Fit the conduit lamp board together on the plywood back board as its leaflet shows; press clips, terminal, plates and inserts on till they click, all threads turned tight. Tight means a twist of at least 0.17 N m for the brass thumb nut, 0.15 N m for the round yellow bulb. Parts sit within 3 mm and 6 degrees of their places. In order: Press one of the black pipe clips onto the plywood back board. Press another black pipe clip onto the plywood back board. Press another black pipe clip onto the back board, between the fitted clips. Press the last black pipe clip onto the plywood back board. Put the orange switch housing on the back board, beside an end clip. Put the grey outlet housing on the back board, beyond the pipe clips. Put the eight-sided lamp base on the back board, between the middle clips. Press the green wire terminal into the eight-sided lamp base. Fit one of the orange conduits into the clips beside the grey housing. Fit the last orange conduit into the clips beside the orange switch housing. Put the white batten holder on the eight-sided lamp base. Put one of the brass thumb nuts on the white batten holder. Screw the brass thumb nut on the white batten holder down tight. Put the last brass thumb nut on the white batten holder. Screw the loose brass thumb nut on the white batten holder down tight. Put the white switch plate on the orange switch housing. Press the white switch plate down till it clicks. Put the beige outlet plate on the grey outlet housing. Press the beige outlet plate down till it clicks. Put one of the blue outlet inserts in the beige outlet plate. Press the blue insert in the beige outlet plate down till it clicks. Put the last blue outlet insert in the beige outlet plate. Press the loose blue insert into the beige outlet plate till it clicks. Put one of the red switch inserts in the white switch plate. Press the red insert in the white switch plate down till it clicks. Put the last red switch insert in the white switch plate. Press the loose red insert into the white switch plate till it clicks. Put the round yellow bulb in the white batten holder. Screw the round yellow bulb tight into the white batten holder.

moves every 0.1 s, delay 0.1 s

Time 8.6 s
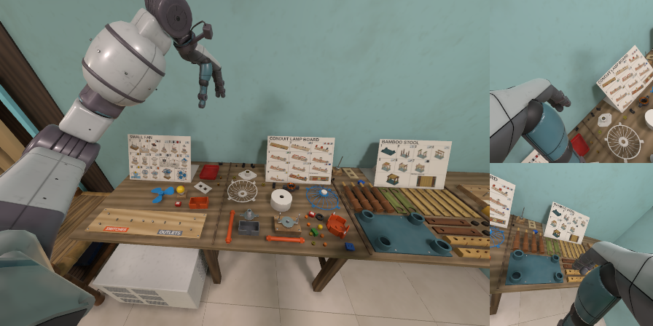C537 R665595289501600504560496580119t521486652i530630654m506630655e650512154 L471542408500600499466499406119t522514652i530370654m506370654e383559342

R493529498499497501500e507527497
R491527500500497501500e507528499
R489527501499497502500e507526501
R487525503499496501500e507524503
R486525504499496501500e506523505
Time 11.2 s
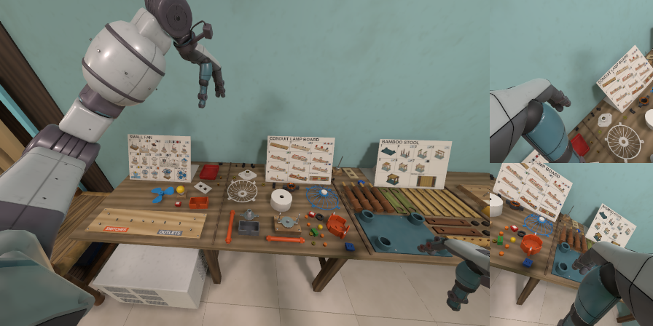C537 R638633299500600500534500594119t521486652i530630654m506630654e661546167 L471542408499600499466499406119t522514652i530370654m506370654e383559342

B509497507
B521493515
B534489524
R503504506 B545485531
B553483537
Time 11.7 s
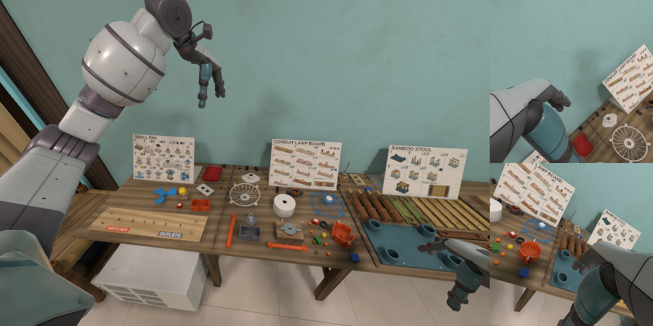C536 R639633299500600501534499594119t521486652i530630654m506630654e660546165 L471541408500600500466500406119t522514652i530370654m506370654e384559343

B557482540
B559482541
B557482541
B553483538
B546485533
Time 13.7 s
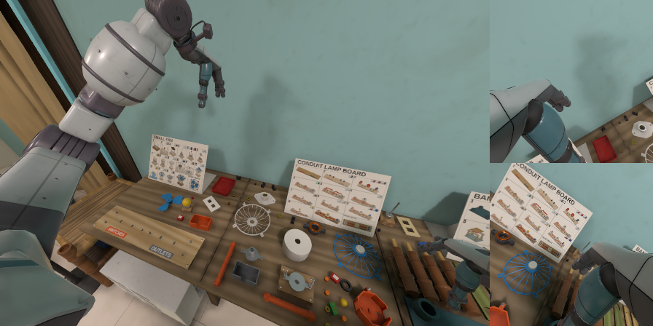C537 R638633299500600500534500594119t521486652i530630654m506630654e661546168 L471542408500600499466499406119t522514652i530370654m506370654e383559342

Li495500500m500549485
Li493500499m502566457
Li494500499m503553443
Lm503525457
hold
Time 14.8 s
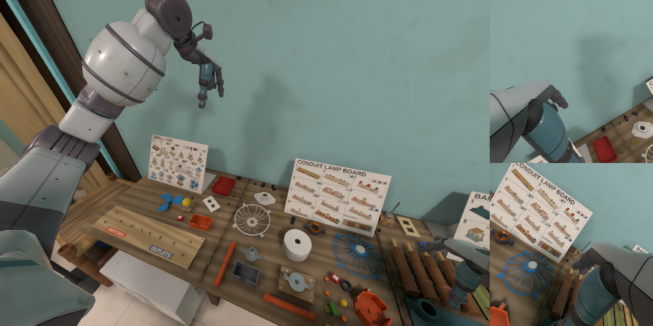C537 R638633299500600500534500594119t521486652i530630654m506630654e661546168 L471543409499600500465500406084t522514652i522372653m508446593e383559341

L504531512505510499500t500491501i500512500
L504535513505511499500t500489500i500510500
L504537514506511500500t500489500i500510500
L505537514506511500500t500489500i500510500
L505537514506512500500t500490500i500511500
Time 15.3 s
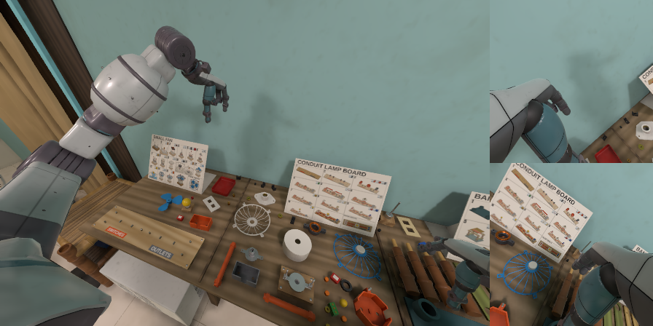C537 R638633299500600500534500594119t521486652i530630654m506630654e661546167 L474562416500600510446508416057t522498653i522394654m508446593e377570335

L505537514506512500500t500489500i500511500
L505538514506511500500t499489500i500511500
L505538514506511501500t500489500i500504500
L505538514506511501500t500489500i500504500e496512492
L505538514507511501500t500496500i500499500
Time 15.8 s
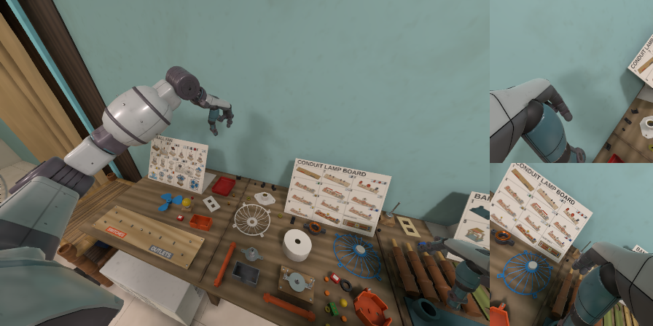C537 R638633299500600500534500594119t521486652i530630654m506630654e661546167 L477582424502598520429516431034t521481653i522408654m509446593e375579331

L505537514507511502500t500495499i501509499m500500498
L505538513506511502500t500501500i500501500m500500499
L505537514506511502500t500498500i500501500
L505538514506511503500t500495500i500503500
L505537514507511503500t501482497i502517497m500500497
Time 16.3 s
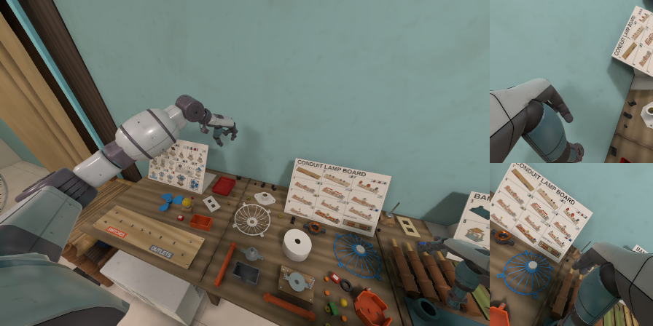C537 R638633299500600500534500594119t521486652i530630654m506630654e661546168 L480603433504595531416520450027t521476653i522411654m509446592e377586329

L505537514507511503500t500499500i500499500m500500501
L505537514506511503500t500503501
L505538513506510503500
L505538514507510504500
L505537514507510504500
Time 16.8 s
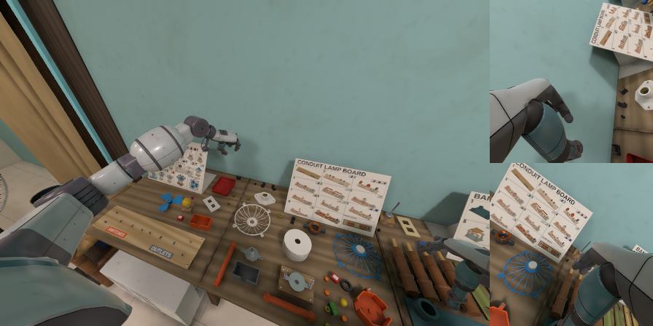C537 R638633299500600500534500594119t521486652i530630654m506630654e661546168 L483623441506591541406519471023t522473653i523411654m509446593e382594329

L505537514507510504500
L505538513506510505500
L505537514506510505500
L505537514507510505500
L505538512507510506500e517511505
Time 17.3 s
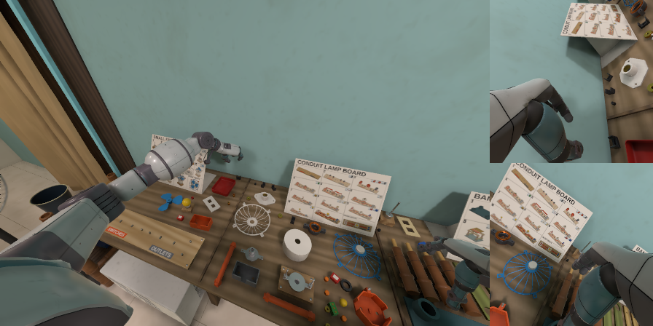C537 R638633299500600500534500594119t521486652i530630654m506630654e661546168 L485642448507587549401514490024t522473653i523411654m509446593e390600331

L504539510507509506500e516510504
L503538508507509506500
L502536505507509505500
L500534502506507505500
L500527500503504504500
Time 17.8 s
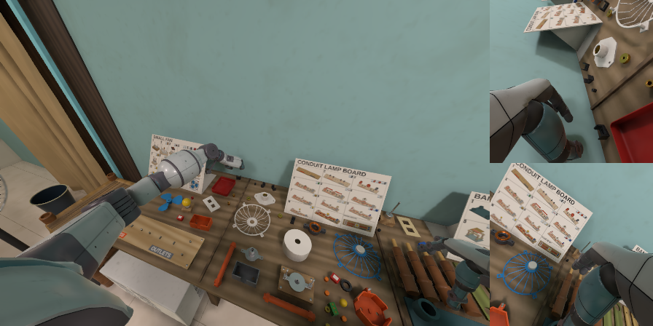C537 R638633299500600500534500594119t521486652i530630654m506630654e661546168 L487662453509580559401504510024t522473653i523411654m509446593e399607332

L500517500501502502500
L500509500
hold
hold
hold
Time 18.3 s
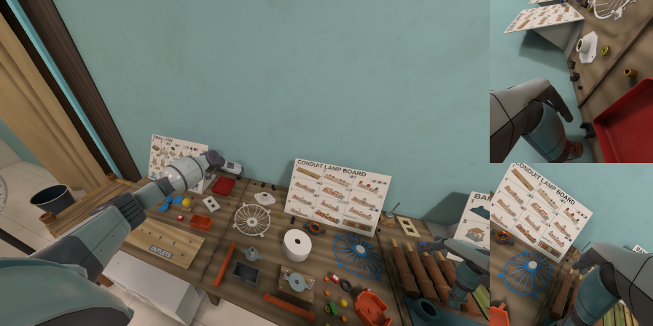C537 R638633299500600500534500594119t521486652i530630654m506630654e661546168 L487671454509579561401500514024t522473653i523411654m509446593e402610332

L503509504
L506517507500499500500
L506520506
L503517504
L501515501
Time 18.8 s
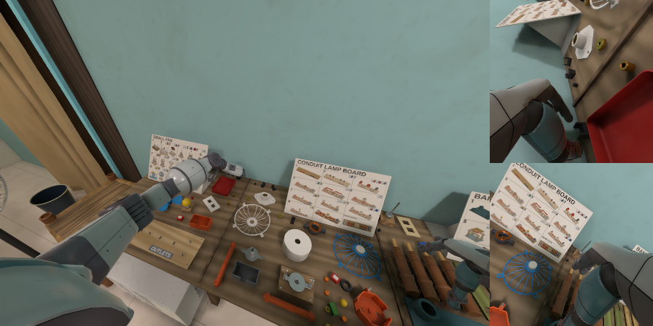C537 R638633299500600500534500594119t521486652i530630654m506630654e661546167 L489678456509579560401500514024t522473653i523411654m509446593e408613332

L500514499
L500509499
hold
hold
hold
L500500501
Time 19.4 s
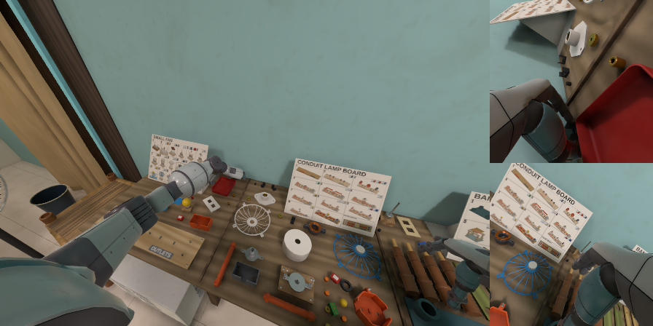C537 R638633299500600500534500594119t521486652i530630654m506630654e661546168 L489682456508579561401500513024t522473653i523411654m509446593e410615332

L500500502
hold
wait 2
Lt500495500i500502501
Lt500494500i500503501
Lt500494500i500504500
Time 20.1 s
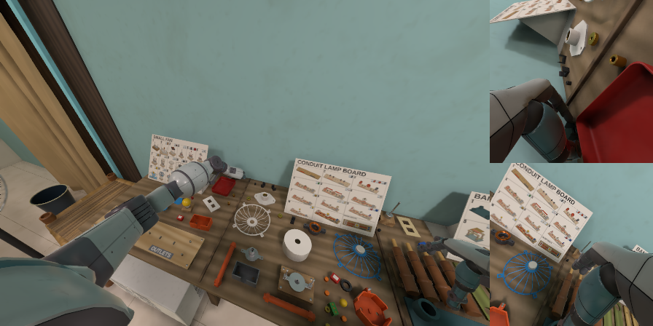C537 R638633299500600500534500594119t521486652i530630654m506630654e661546168 L490682456508579561401500513023t522472653i522411655m509446593e410615332

Lt500495500i501506500
Lt500496500i501506500
Lt499496500i500505500
Lt500499499i500503499
Lt501493498i501508498m500500497
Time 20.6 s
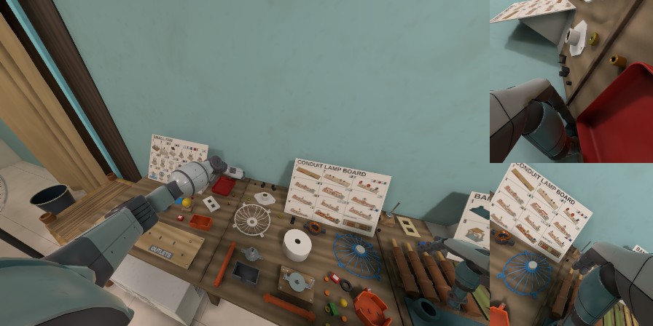C537 R638633299500600500534500594119t521486652i530630654m506630654e661546168 L490682456508579561401500513013t522465654i523417655m509446593e410615332

Lt502487496i502513496m500501496
Lt501485496i502514496
L500495500t501485496i502514496m500500496
L500485500m500500496
L500477501m500500496e489489503
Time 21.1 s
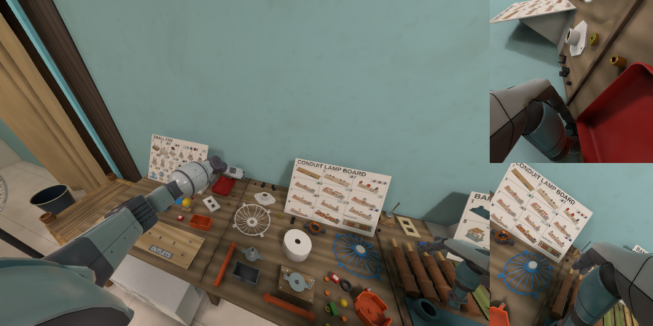C537 R638633299500600500534500594119t521486652i530630654m506630654e661546167 L490681456508579561401500513011t521464653i523419654m509446588e409614332

L500475501m500500496
L500481500500500500500
Lm500500496
hold
Lm500499497
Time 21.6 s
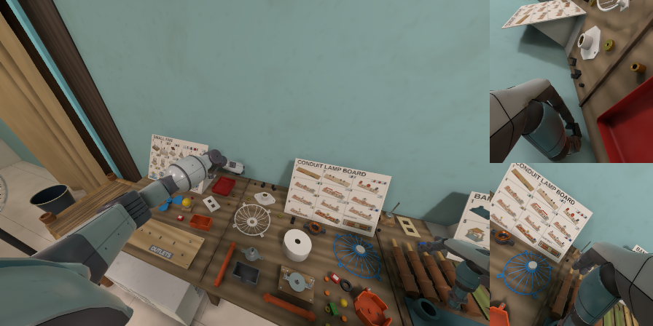C537 R638633299500600500534500594119t521486652i530630654m506630654e661546168 L490672456508579561401500513011t521464653i523419654m509446582e406610334

hold
L500499500
Lt502486496m500499499
L500499500
hold
hold
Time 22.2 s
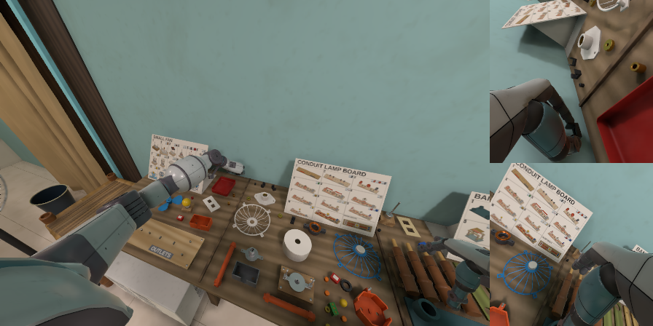C537 R638633299500600500534500594119t521486652i530630654m506630654e661546167 L490672456508579561401500513012t522464653i523419654m509444579e406610333

hold
L500486499499496500500
L499473495499493500500
L496464483498490500500
L492467469497487499500
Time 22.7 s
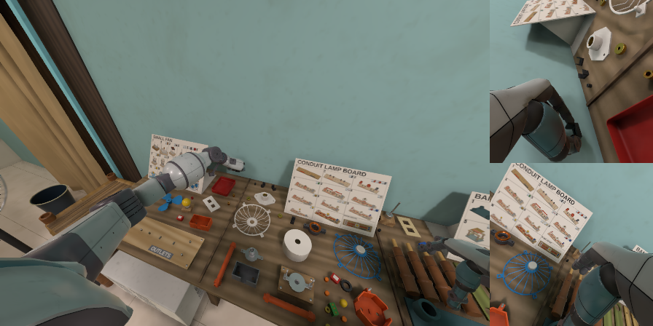C537 R638633299500600500534500594119t521486652i530630654m506630654e661546167 L488662453502580560400500503012t522464653i523419654m509444579e398606332

L488477459498486499500
L485491451498486499500
L485499448498486499500
L485499449498486500500
L485500449499486500500
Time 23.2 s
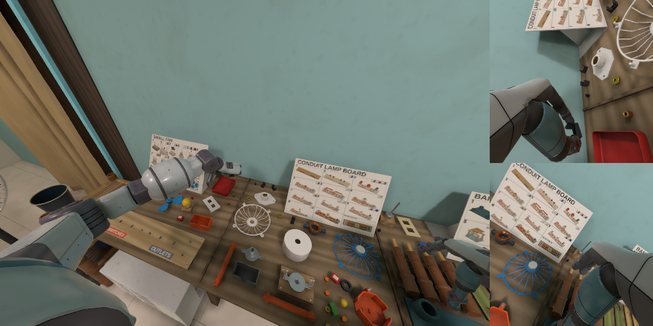C537 R638633299500600500534500594119t521486652i530630654m506630654e661546167 L480656427487582556403500476012t522464653i523419654m509444579e377605318

L485501448500486501500
L485504448500486501500
L485508450500485501500
L487520455501485501500
L489532462501485502500
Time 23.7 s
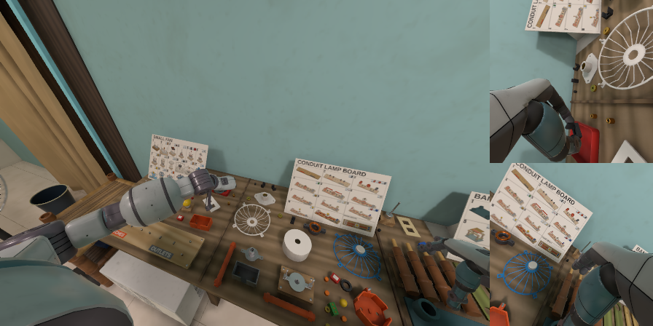C537 R638633299500600500534500594119t521486652i530630654m506630654e661546168 L472658402473581552411500454012t522464653i523419654m509444579e367609304

L493542474501486502500
L496544487502488502500
L499538494502492502500e515525487
L500528498501495502500
L500520500
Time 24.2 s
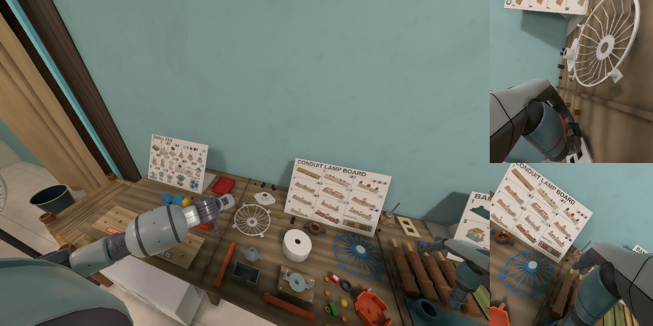C537 R638633298500600500534500594119t521486652i530630654m506630654e661546167 L469677392461579548423500436012t522464653i523419654m509444579e371623292

L500517500
L500510500
hold
hold
hold
hold
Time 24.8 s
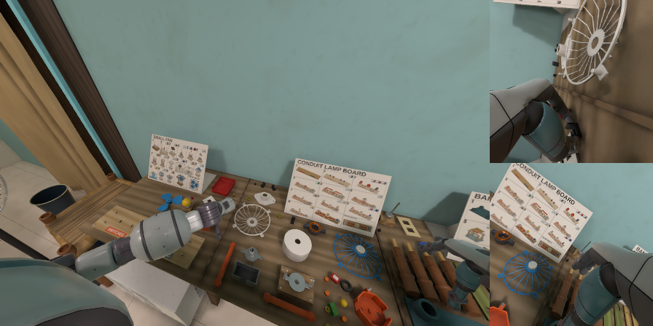C537 R638633299500600500534500594119t521486652i530630654m506630654e661546167 L469683392460579547424500436012t522464653i523419654m509444579e373626290

Lt501493499i501507499
Lt501500500i501500500
Lt500501500i500499500
hold
Lt500501500i500499500
Li500499500
Lt500505500i499495500m500500501
Lt500507500i499494500m500501506
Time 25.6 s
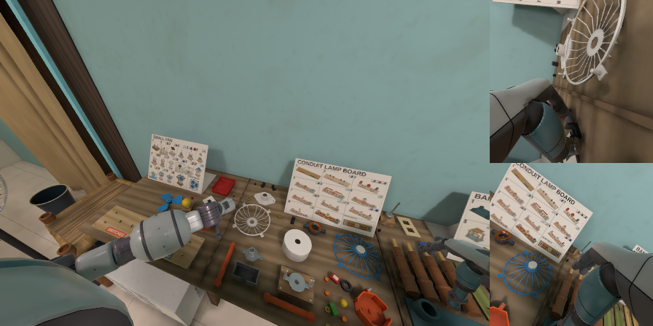C537 R638633299500600500534500594119t521486652i530630654m506630654e661546167 L469683392460579547424500436017t521467653i523415655m509444579e373626290

Lm500502509
Lm500502509
Lm500500507
Lm500500503
L500496500m500499503
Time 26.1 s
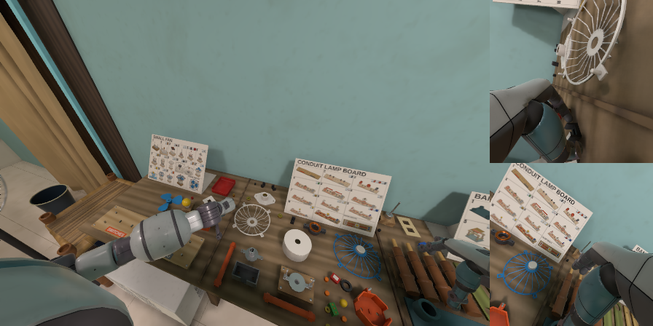C537 R638633299500600500534500594119t521486652i530630654m506630654e661546167 L469683392460579547424500436024t521473653i522410655m509446591e373626290

L500488500
L500480500
L500476500
L499477500
L500481500
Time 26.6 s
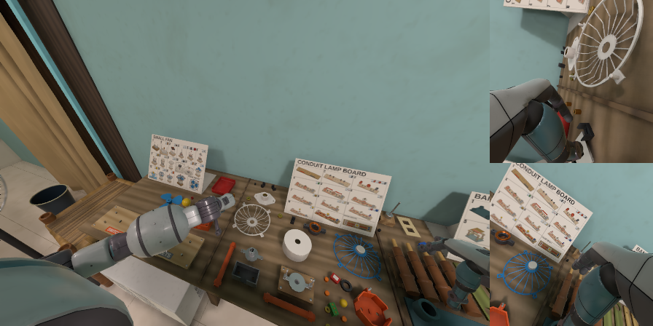C537 R638633299500600500534500594119t521486652i530630654m506630654e661546167 L469673392460579547423500436025t521473653i522410655m509446592e371623292

L500487500
L500494500
hold
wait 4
L500501501
hold
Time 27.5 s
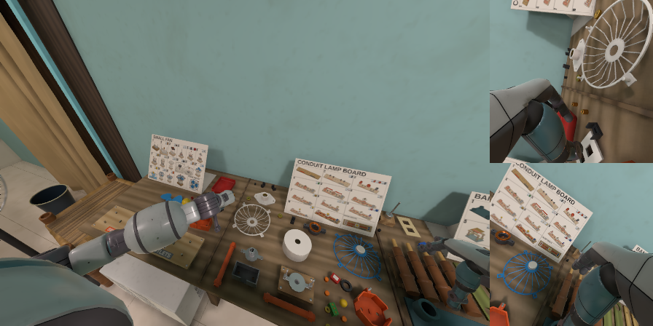C537 R638633299500600500534500594119t521486652i530630654m506630654e661546167 L469669392460579547424500436025t521473653i522410655m509446592e371622293

hold
hold
L498498501496500496500t500501500i500499500
L496497504492500493500
L493496506489500491500
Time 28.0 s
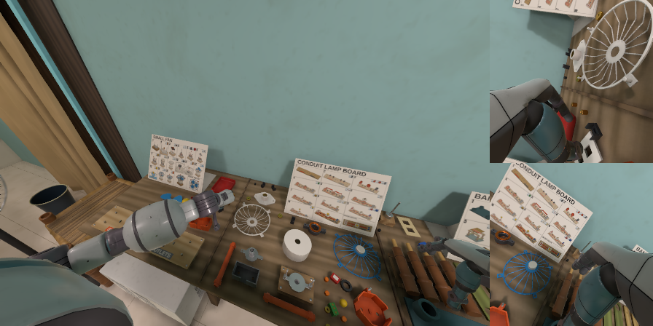C537 R638633299500600500534500594119t521486652i530630654m506630654e661546167 L468669392463582544423500436025t521474653i522410655m509446592e370621293

L492497507487500489500
L491497507486500488500
L491496507486500488500
L491496508486500488500
L492498508486500488500
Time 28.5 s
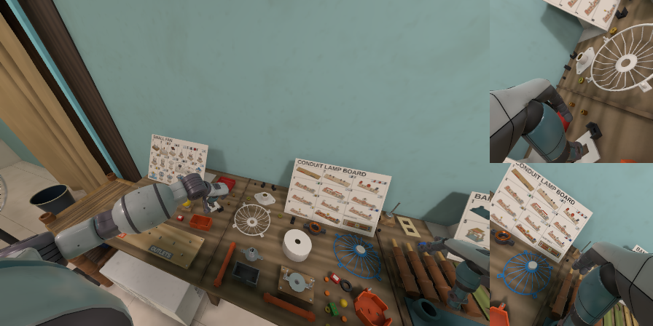C537 R638633299500600500534500594119t521486652i530630654m506630654e661546167 L465668395481596522423500436026t521474653i522410655m509446592e365612297

L492499507486500488500
L493502506487500489500
L495507504491499492500
L498510502495499495500
L499507500
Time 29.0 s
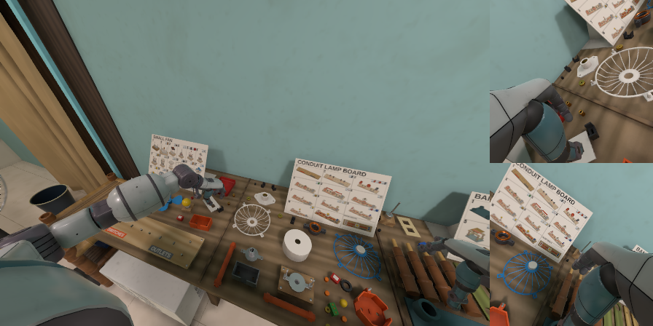C537 R638633298500600500534500594119t521486652i530630654m506630654e661546167 L463670397499600501424500435026t521474653i522410655m509446592e363607300

L499502500499500499500
L500500500
hold
L501501499
L506506495500502500500
L511512490500503500500
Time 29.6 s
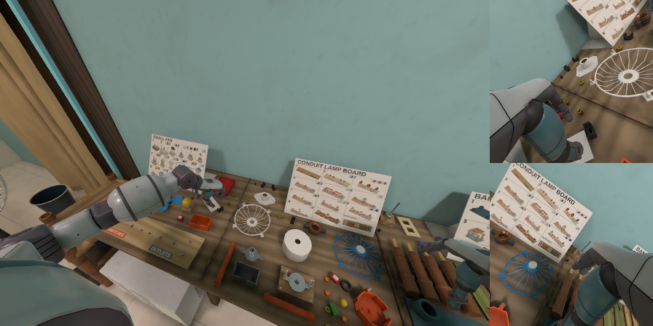C537 R638633299500600500534500594119t521486652i530630654m506630654e661546167 L462671397500600500424500435026t521474653i522410655m509446592e363607300

L512515490500503500500
L509515493
L504516496
L501515498
L500509500
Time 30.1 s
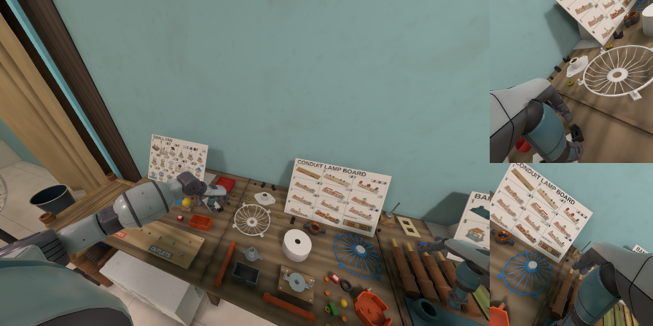C537 R638633299500600500534500594119t521486652i530630654m506630654e661546167 L467679392500600500421500438026t521474653i522410655m509446592e366612298

hold
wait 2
Lt500499501i500502500
Lt500496500i500505500
Lt500495500i500505500
Lt500495500i500506500
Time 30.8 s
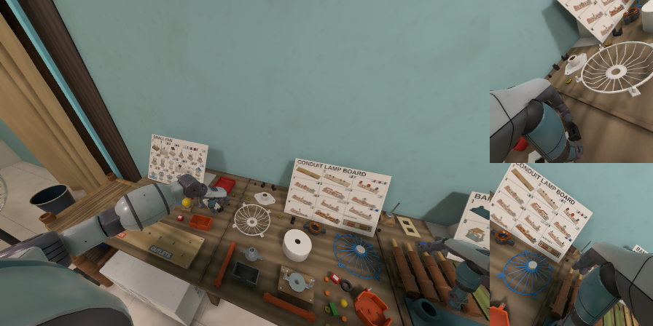C537 R638633299500600500534500594119t521486652i530630654m506630654e661546167 L467681392500600500421500438022t521472653i522413655m509446592e366612298

Lt500496500i501506500
Lt500496500i501506500
Lt500496500i501506500
Lt500501500i500501500
Lt500495499i500506499m500500499
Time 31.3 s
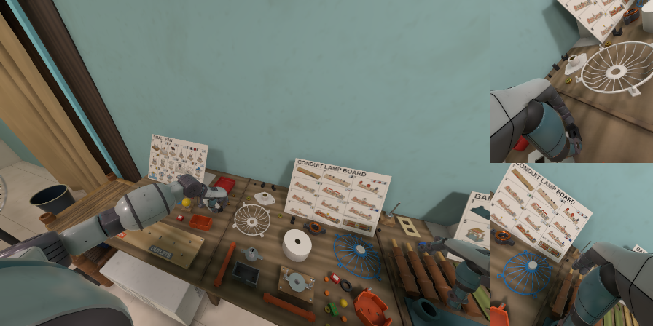C537 R638633299500600500534500594119t521486652i530630654m506630654e661546167 L467681393500600500421500438015t521468653i523419655m509446592e366612298

Lt501489497i502511496m500500496
L500499500t501484496i502515495
L500491500m500500496
L500481500t501485496i502514496m500500496
L500473500m500500496
L500468499m500500496
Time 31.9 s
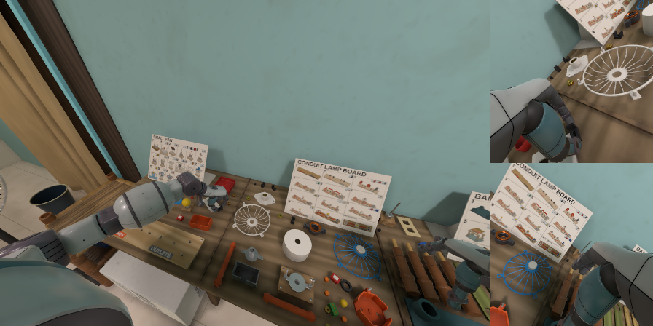C537 R638633299500600500534500594119t521486652i530630654m506630654e661546167 L467677393500600500421500438012t521466653i523421654m509445587e365611299

L500464500
L500463500m500500496
L500470500
L500479500m500500496
L500489500
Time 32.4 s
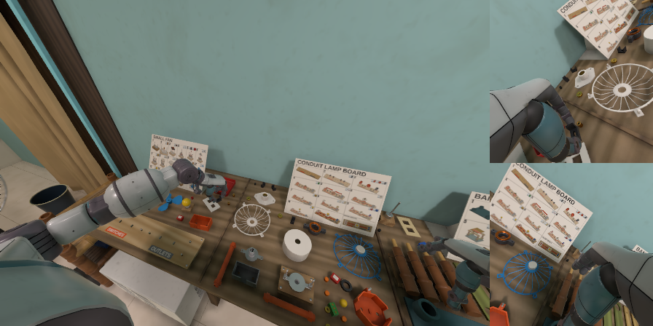C537 R638633299500600500534500594119t521486652i530630654m506630654e661546167 L467659392500600500421500438012t521466653i523421654m509445581e362604301

L500496501
hold
hold
B499500500
B491500500
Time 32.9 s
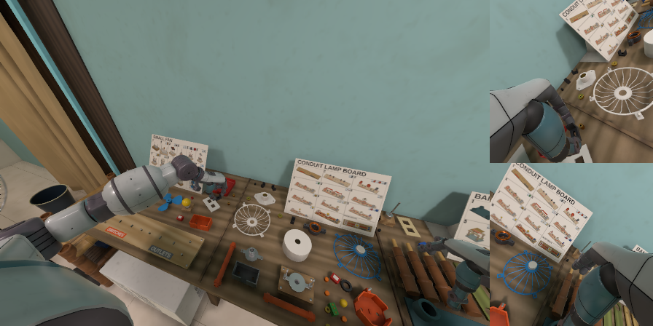C537 R638633298500600500534500594119t521486652i530630654m506630654e661546167 L467656392500600500421500438012t521466653i523421654m509445579e361603302

B476499500
B461498500
B451498500
B448498500
B454499500
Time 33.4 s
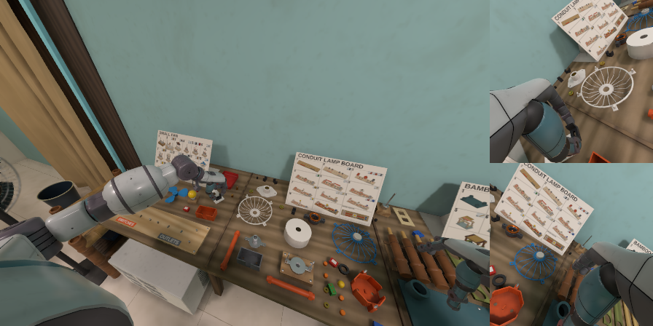C537 R638633299500600500534500594119t521486652i530630654m506630654e661546168 L467655393500600500421500438012t521466653i523421654m509445579e362603303

B467499500
B484499500
hold
hold
Lt502485496m500499500
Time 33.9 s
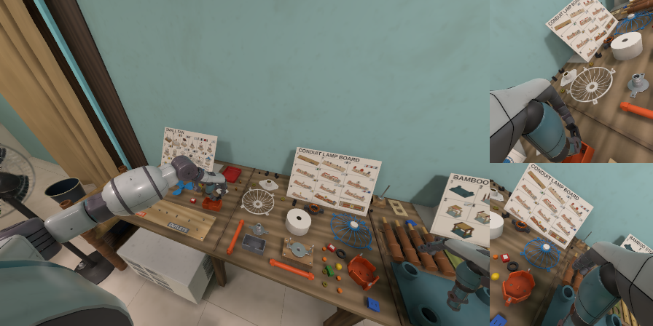C537 R638633298500600500534500594119t521486652i530630654m506630654e661546167 L467656392500600500421500438012t521466653i523421654m509445579e361603301

hold
hold
hold
hold
hold
